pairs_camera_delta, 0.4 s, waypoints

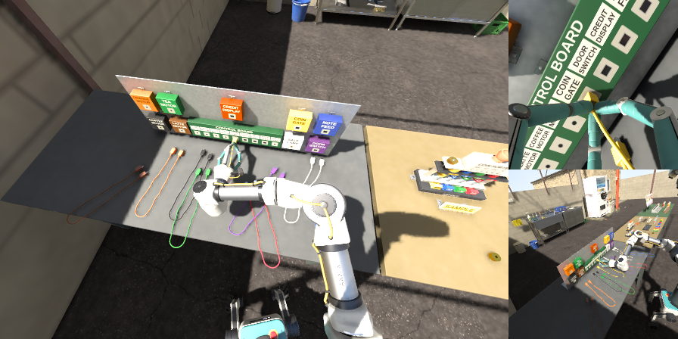R -92 -109 820, 17 -77 61, -3 61 79, 2, tips 0 -7 198, 5 5 198, -6 5 198. Base. Camera 752, 0 -46 -89

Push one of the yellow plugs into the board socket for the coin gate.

position x=+0 y=-1 z=+3 rotation rx=+0.1 ry=+0.2 rz=+0.4 grip=+9 thumb thumb_x=+0 thumb_y=-11 thumb_z=+2 index index_x=+9 index_y=+3 index_z=+1 middle middle_x=-9 middle_y=+3 middle_z=+1
